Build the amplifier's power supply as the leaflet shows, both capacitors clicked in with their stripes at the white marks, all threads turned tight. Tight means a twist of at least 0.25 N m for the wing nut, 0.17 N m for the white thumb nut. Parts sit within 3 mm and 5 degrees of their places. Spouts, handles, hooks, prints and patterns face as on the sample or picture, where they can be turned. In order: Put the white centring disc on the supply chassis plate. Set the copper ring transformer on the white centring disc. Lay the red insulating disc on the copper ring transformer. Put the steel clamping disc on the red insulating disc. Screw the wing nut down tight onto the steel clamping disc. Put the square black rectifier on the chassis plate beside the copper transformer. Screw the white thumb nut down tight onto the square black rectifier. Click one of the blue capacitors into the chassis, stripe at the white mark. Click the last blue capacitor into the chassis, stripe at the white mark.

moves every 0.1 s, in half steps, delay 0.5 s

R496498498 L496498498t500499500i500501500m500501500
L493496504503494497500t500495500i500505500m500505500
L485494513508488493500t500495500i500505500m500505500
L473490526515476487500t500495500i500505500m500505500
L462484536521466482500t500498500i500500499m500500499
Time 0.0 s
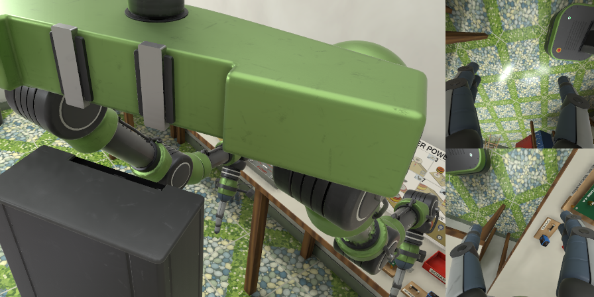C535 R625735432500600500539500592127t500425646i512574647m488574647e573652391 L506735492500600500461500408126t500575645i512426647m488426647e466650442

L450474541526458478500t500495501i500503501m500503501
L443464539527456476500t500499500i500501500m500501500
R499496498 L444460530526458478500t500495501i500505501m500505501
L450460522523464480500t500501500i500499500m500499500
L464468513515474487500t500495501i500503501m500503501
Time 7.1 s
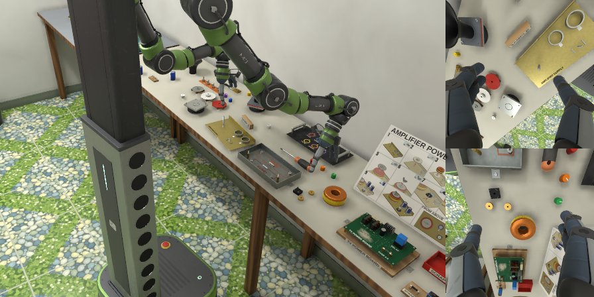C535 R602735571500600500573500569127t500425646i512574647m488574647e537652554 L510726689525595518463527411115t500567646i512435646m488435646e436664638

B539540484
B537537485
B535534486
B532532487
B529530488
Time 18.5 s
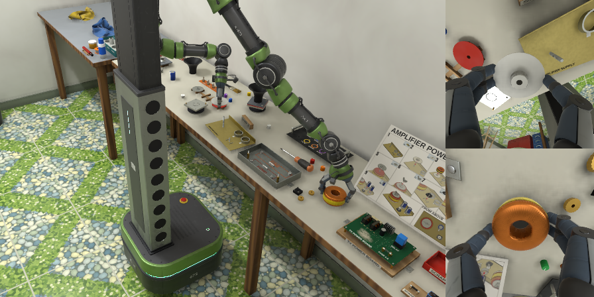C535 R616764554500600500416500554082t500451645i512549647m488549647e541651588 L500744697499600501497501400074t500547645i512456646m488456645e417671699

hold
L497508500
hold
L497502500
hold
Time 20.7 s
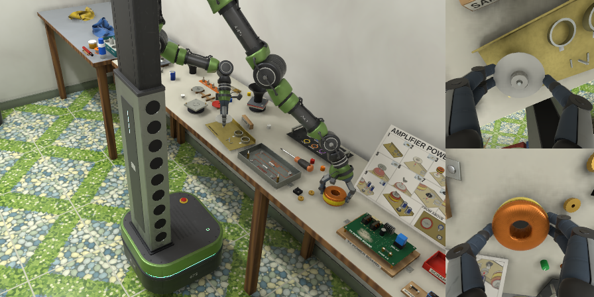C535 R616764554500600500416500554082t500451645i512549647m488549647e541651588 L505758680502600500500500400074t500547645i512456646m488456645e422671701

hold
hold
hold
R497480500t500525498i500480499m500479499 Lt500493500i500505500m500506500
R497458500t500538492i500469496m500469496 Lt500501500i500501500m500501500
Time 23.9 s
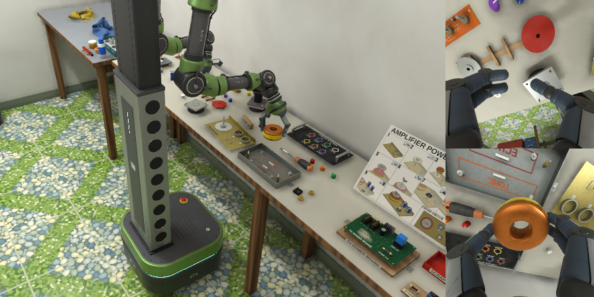C535 R557740632500600499414501551080t500452645i512549647m488549647e469669598 L480744745503600501513500401033t500525629i512476630m488475630e422671697

R388494597501498502500 L485554534489498509500
R388494597 L495536512491500508500
R388494597501498502500 L497520503494500505500
R392494592 L499510498
R399496585 L499504498498500501500
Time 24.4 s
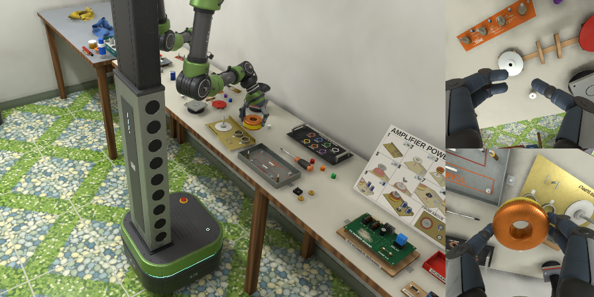C535 R536741652501600499413501550080t500452645i512549647m488549647e474668590 L469748772505600507519506402034t500526629i512475630m488475630e429671709

R425504563500498503500 L499502498
R452514539
R477516520
R491512508
hold
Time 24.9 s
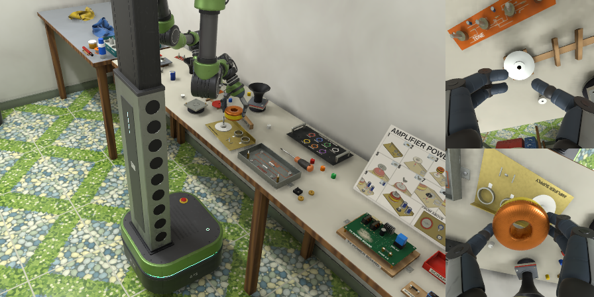C535 R514741671501600500413501549080t500452645i512549647m488549647e485670596 L468756777500600501519501402034t500526629i512475630m488475630e433669719

hold
hold
R499494498
hold
hold
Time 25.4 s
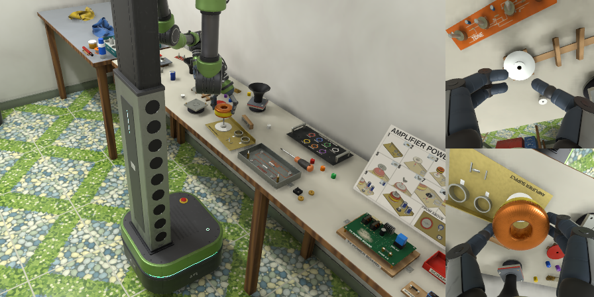C535 R505744680501600499412501548080t500452645i512549647m488549647e487671604 L468756777500600500519500402034t500526629i512475630m488475630e433669720

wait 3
R499494496 L500498497
L502496496
hold
hold
R499492496
hold
hold
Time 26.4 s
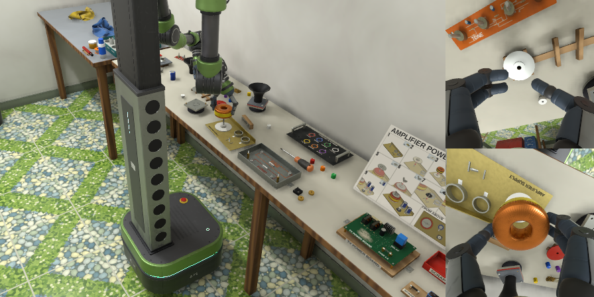C535 R504745680500600499412501548080t500452645i512549647m488549647e487671604 L468756777500600500519500402034t500526629i512475630m488475630e433669720

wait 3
R502504496503500500500 L497514497
R502516493 L496532498499500498500
R503534492 L496550498
R500544494 L497560500t500496500i500504500m500504500
R502550499 L497554500t500495500
R499550498 L497542500t500495500i500504500m500505500
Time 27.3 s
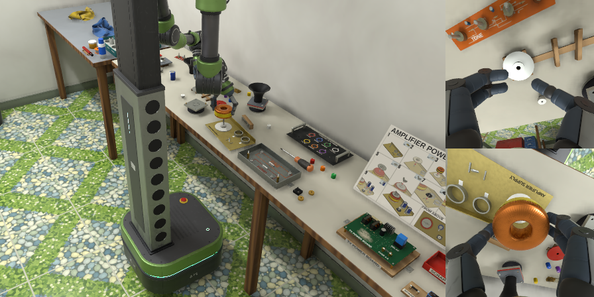C535 R504745680500600499412501548080t500452645i512549647m488549647e487671604 L468756777500600500519500402034t500526629i512475630m488475630e433669719

R499540498 L497524497t500495500i500504500m500504500
R499530498 Lt500495500i500504500m500504500
R499520498 Lt500495500i500504500m500504500
R500516497 Lt500495500i500504500m500504500
Lt500495500i500504500m500504500
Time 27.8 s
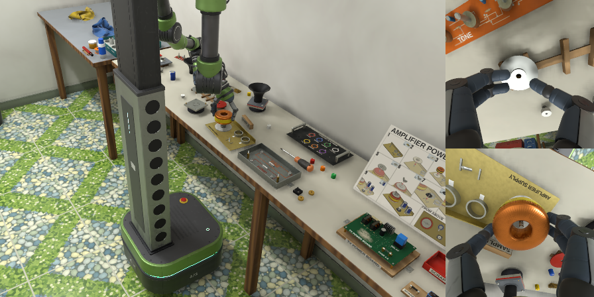C535 R505754679500600500412500548080t500452645i512549647m488549647e487671605 L468766777500600500519499402027t500522629i512479630m488478630e435667724

Lt500497500i500499500m500504500
R499494498 L499500498t500499499i500501500m500501500
Lt500497497i500503498m500502498
Lm500503498
Lt500495498i500505498m500504498
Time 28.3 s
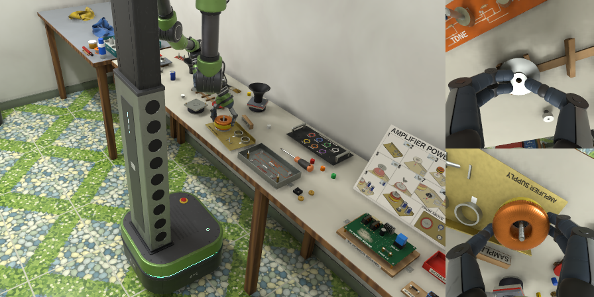C535 R505761679500600500412500548080t500452645i512549647m488549647e487671608 L467768777500600500519500402015t500515629i512483630m488484630e436667726

R499498498t500521498i500483499m500482499
Rt500499500i500500501m500500501 Lt500495498i500505498
Rt500499500i500502500m500502500 Lt500494498i500506498m500505498
Rt500498500i500503500m500503500 Lt500494497
Rt500498500i500503500m500504500
Rt500492500i500507500m500507500 Lt500493496i500507497m500507497
Rt500490500
Rt500493500
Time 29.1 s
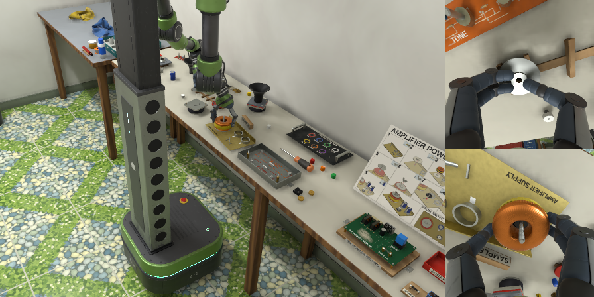C535 R505761679500600500412500548082t500451645i512549647m488550647e487671608 L467768777500600500519500402013t500513628i512483631m488484630e436667726

Rt500498500
hold
R500490497
R500474497
R500446500
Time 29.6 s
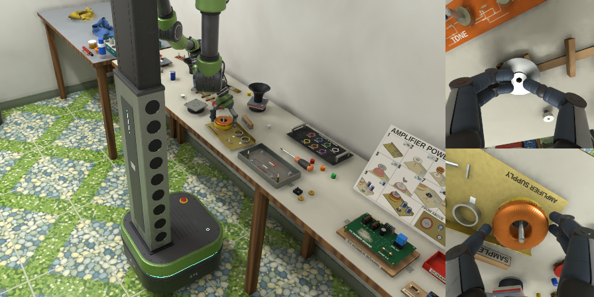C535 R505761679500600501412500548099t500441645i512557647m488557647e487671608 L467768777500600500519500402012t500513628i512483631m488484631e436667727

R498418504500498500500
R495406528500484500500t500502501
R491414566500464500500t500506501i500497500m500497500
R488440606500444500500t500504501i500498500m500498500
R485468635500430500500t500503500i500498500m500498500
R484490646500422500500t500508500i500494500m500494500
R484500652500420500500t500501500i500499500m500499500
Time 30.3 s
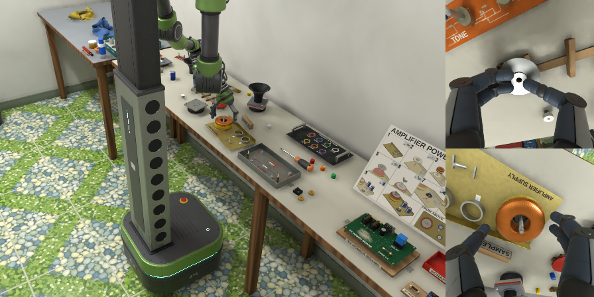C535 R505755679500600501412500548101t500440645i512557647m488558647e487671606 L467768777500600500519500402012t500513628i512483631m488484631e436667727

R482504653502418499500t500506500i500494500m500494500
R482504653502418499500t500496500i500501500m500501500
R483516642502424499500
R486536621503436500500
R490552586503454500500
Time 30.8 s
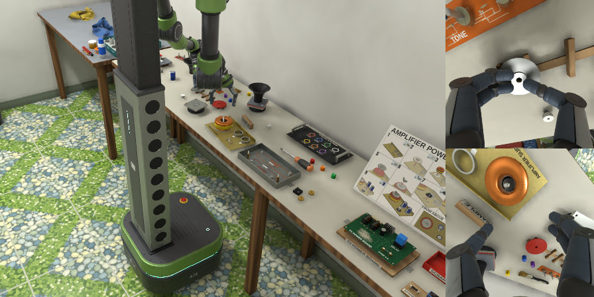C535 R503743699500600500401500515091t500447646i512554647m488555647e487671617 L467768777500600500519500402012t500513628i512483631m488484631e436667727

R494552548503474500500
R497542518
R500528503
R499516498
hold
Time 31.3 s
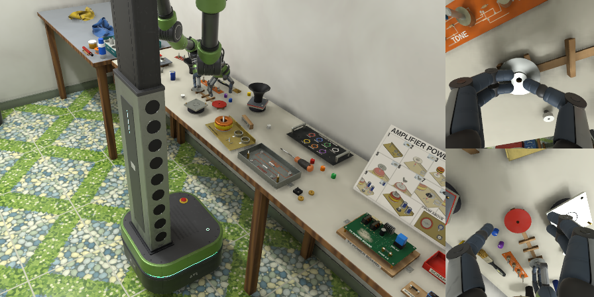C535 R500746728500600499408500462091t500446646i512553647m488553647e486666639 L467768777500600500519500402012t500513628i512483631m488484631e436667726

R500504497
hold
hold
hold
hold
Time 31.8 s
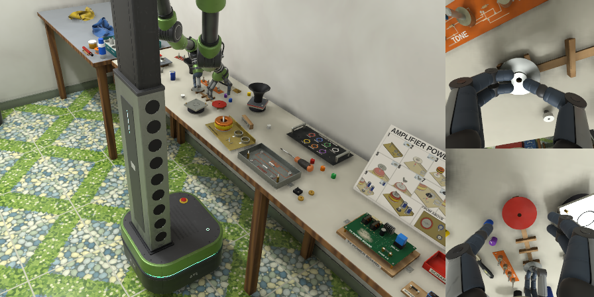C535 R499754735500600500413500451092t500445646i512553647m488554647e486663647 L467768777500600500519500402012t500513628i512483631m488484631e436667726

hold
R500514497
R500532497
R502552499
R501560502t500502500i500497500m500497500
R500554500t500503500i500496500m500496500
R499542498i500496500m500496500
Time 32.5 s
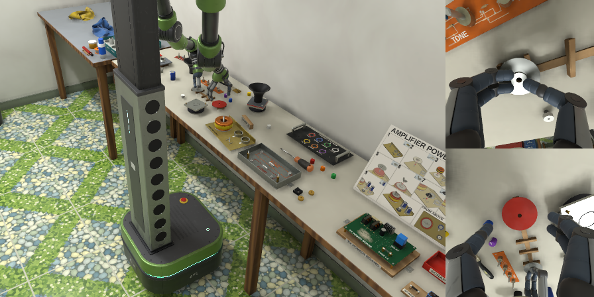C535 R499755735500600500412500452092t500445646i512553647m488554647e486663647 L467768777500600500519500402012t500513628i512483631m488484631e436667726

R497524497t500503500i500496500m500496500
Rt500503500i500496500m500496500
R500502497500498500500t500503500i500496500m500496500
Rt500504500i500496500m500496500
Ri500495500m500495500
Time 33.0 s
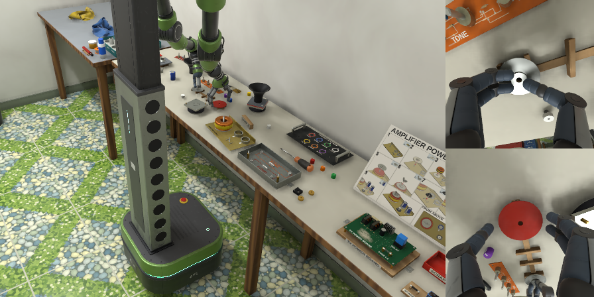C535 R499765735500600500412500452087t500447646i512551647m488551647e486659655 L467768777500600500519500402012t500513628i512483631m488484631e436667726

Rt500504500i500495500m500495500
Rt500504500i500495500m500495500
Ri500495500m500495500
Rt500500499i500499500m500499500
Rt500505499i500496499m500496499
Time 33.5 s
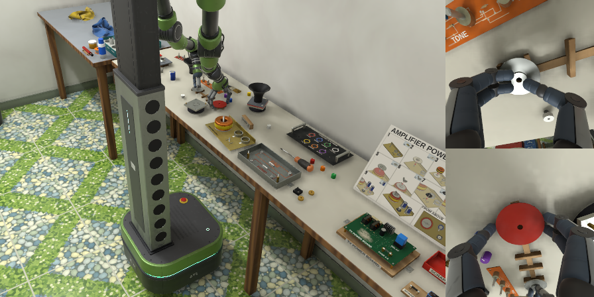C535 R499767735500600500413500451077t500452646i512545647m488546647e486657659 L467768777500600500519500402012t500513628i512483631m488484631e436667726

Rt500511499i500493499m500493499
Rt500514499i500490499m500490499
R500490497
R500474497t500515499i500488499m500488499
R500444497
R499412496500502500500
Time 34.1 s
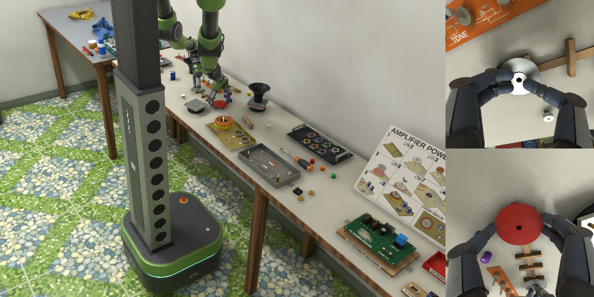C535 R499767735500600500413500451072t500453645i512542647m488542647e486657659 L467768777500600500519500402012t500513628i512483631m488484631e436667726

R500388479500512500500
R502380448498530501500
R506402410498552501500
R511438376498572501500
R514474355500586500500
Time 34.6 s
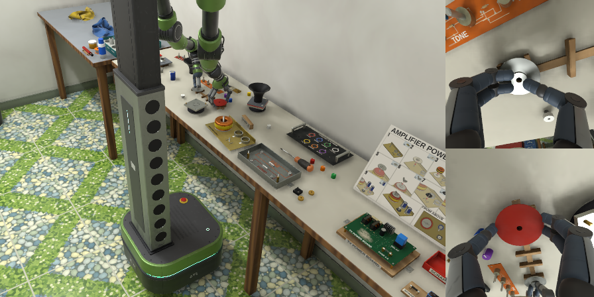C535 R499764735500600500413500451069t500455645i512540646m488541646e486659655 L467768777500600500519500402012t500513628i512483631m488484631e436667726

R515496344500594500500
R515504341499598498500
R517506340497600500500
R516510345497596500500
R516514354497590500500
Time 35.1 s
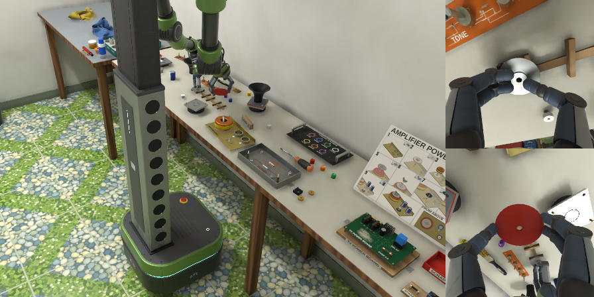C535 R500744725500600500404500472069t500455645i512540646m488541646e486667635 L467768777500600500519500402012t500513628i512483631m488484631e436667726

R512522383499572498500
R508530424499546498500
R504530462
R501524486
R500516494
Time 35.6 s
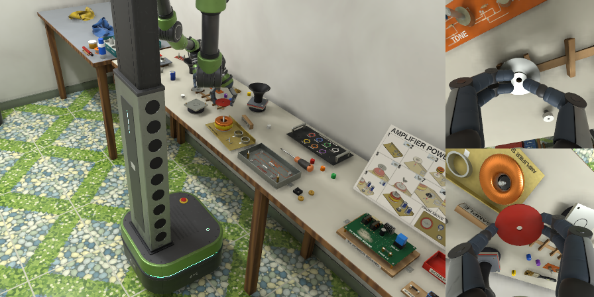C535 R504744694499600501407499536069t500455645i512540646m488541646e487671615 L467768777500600500519500402012t500513628i512483631m488484631e436667726

hold
R499504498
hold
hold
hold
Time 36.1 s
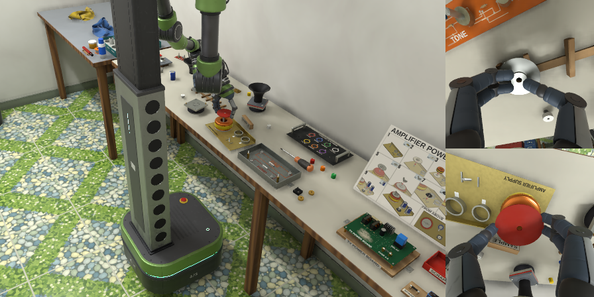C535 R505749679500600500423500564069t500455645i512540646m488541646e487671607 L467768777500600500519500402012t500513628i512483631m488484631e436667727

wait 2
R496498498502502499500
R490498498503502497500
R490500498
R493502498
R497504500
hold
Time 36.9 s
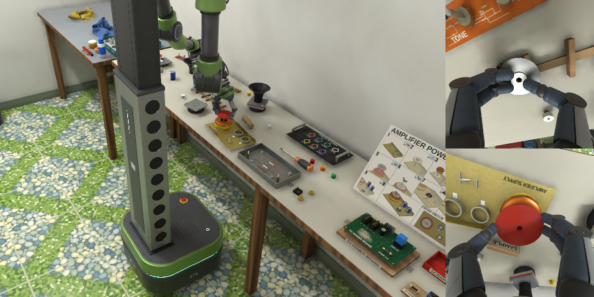C535 R505750679500600500423500564069t500455645i512540646m488541646e487671607 L467768777500600500519500402012t500513628i512483631m488484631e436667727

R499502498
hold
hold
hold
hold
